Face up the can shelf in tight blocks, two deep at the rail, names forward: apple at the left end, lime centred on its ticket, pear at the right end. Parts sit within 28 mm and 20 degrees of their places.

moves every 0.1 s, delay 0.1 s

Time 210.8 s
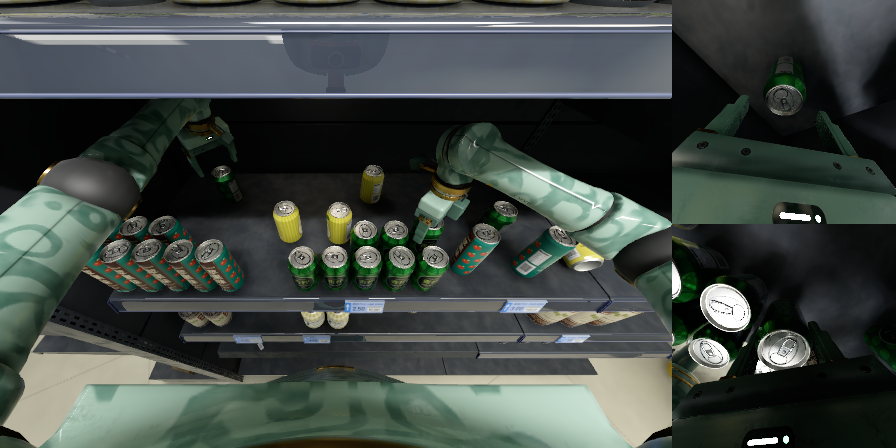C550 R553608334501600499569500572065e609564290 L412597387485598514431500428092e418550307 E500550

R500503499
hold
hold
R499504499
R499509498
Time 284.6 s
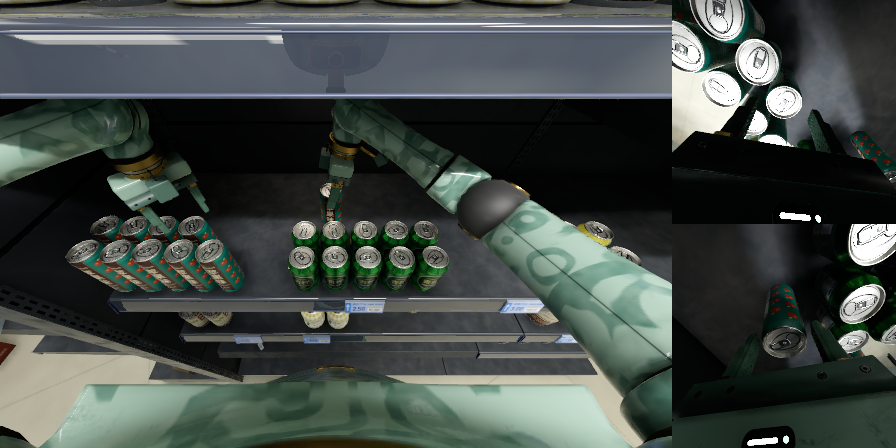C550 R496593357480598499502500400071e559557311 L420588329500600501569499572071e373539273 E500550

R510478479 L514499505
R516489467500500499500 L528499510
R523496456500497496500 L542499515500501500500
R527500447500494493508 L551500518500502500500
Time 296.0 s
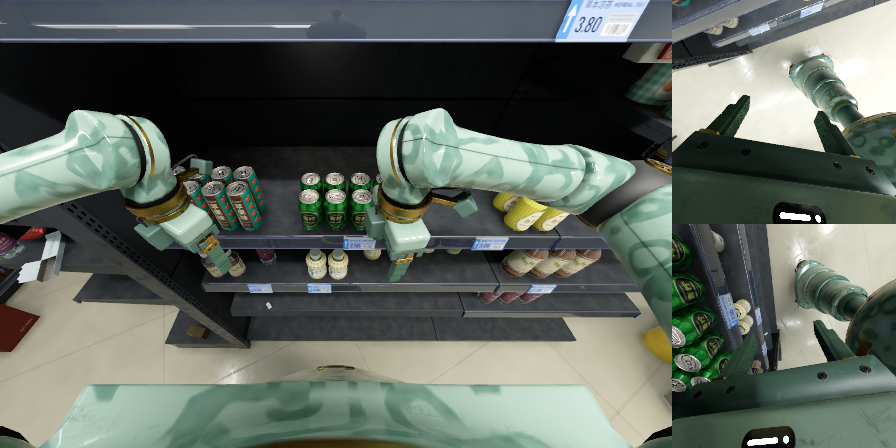C550 R522589307501600500519500402079e593548307 L440588306500600500588500452090e375545277 E500550

hold
hold
hold
hold
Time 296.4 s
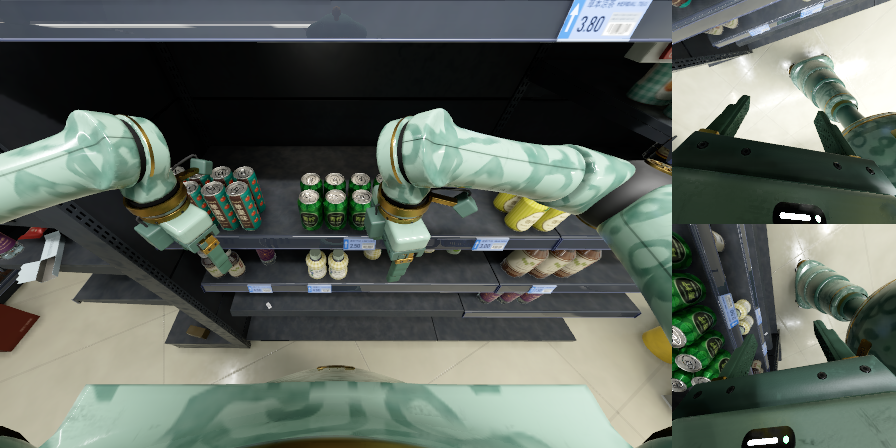C550 R522589307501600500519500402079e593548306 L440588306500600500588500452090e375545276 E500550

hold
hold
hold
hold
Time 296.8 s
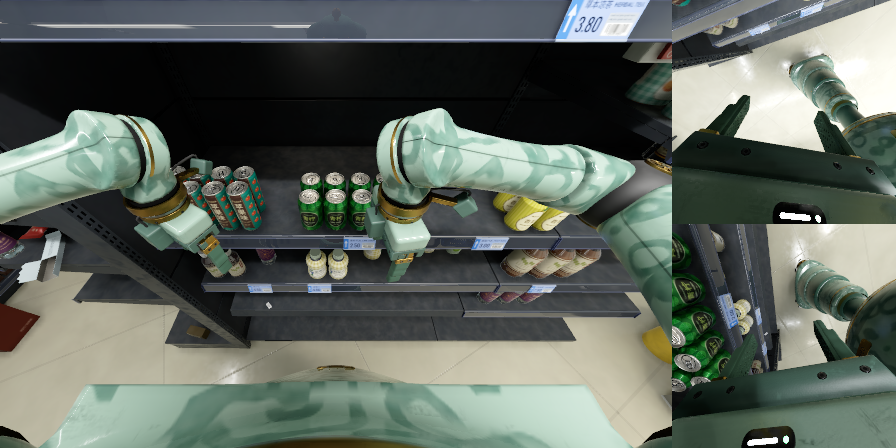C550 R522589307501600500519500402079e593548306 L440588306500600500588500452090e375545275 E500550

hold
hold
hold
hold
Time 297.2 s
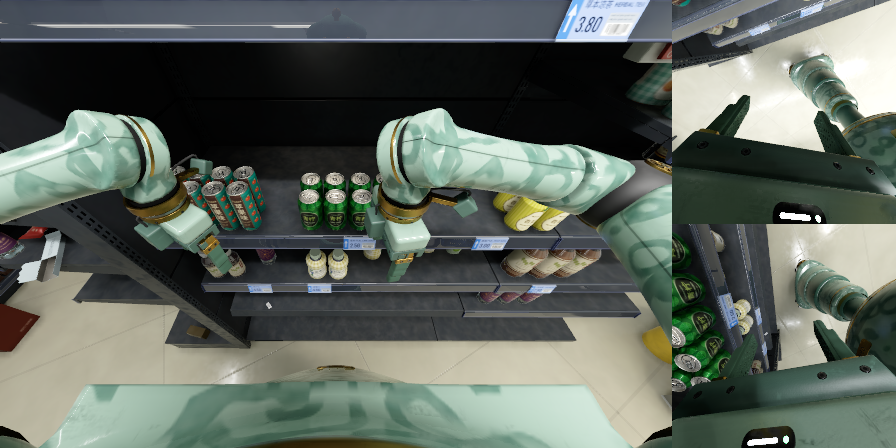C550 R522589307501600500519500402079e593548306 L440588306500600500588500452090e375545276 E500550

hold
hold
hold
hold
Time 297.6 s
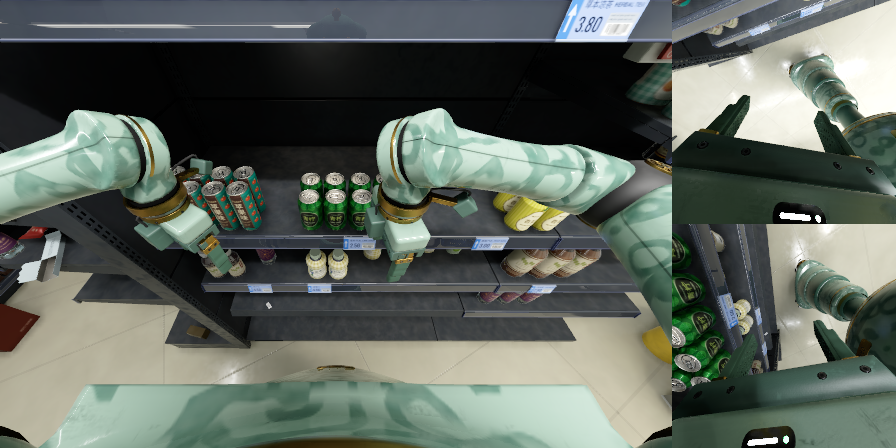C550 R522589307501600500519500402079e593548306 L440588306500600500588500452090e375545276 E500550

done
